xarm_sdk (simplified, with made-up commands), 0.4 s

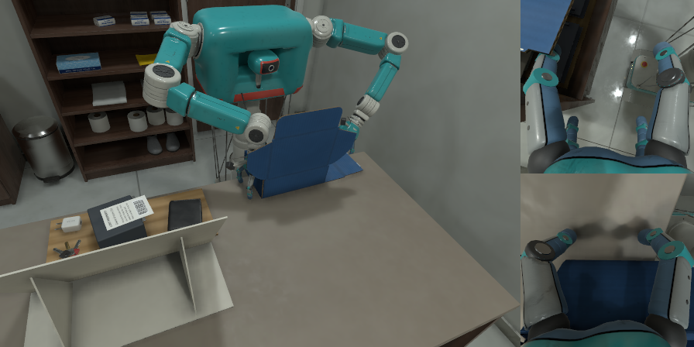R 504 -169 833, 0 4 -100, -72 70 3, 95, tips 0 -55 123, 54 0 123, 0 54 123, -53 0 123. L 363 237 774, 16 -63 -76, -55 -70 46, 126, tips 0 73 123, 73 0 123, 0 -73 123, -73 0 123. Base. Camera 1187 -490 1531, -68 33 -65, 39 92 6
right.set_servo_cartesian([503.7, -169.0, 833.3, 178.6, 1.5, -134.4])
right.set_gripper_position(643)
right.move_thumb(0.0, -54.6, 123.4)
right.move_index(54.3, 0.0, 123.0)
right.move_middle(0.0, 54.1, 123.0)
right.move_ring(-53.3, 0.0, 123.0)
left.set_servo_cartesian([363.3, 236.7, 774.5, 149.0, -27.2, -22.9])
left.set_gripper_position(850)
left.move_thumb(0.0, 72.5, 122.8)
left.move_index(72.9, 0.0, 123.0)
left.move_middle(0.0, -72.9, 123.2)
left.move_ring(-72.7, 0.0, 123.4)
base.move(0.0, 0.0, 0.0)

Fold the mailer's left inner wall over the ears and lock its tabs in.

right.set_servo_cartesian([502.5, -171.9, 817.8, 179.8, 0.1, -134.6])
right.set_gripper_position(622)
right.move_thumb(0.0, -54.5, 123.4)
right.move_index(55.3, 0.0, 123.3)
right.move_middle(0.0, 50.7, 124.8)
right.move_ring(-56.3, 0.0, 123.9)
left.set_servo_cartesian([366.4, 226.4, 773.6, 149.1, -27.1, -22.9])
left.set_gripper_position(849)
left.move_index(73.4, 0.0, 122.2)
left.move_middle(0.0, -72.8, 123.3)
left.move_ring(-72.1, 0.0, 123.4)
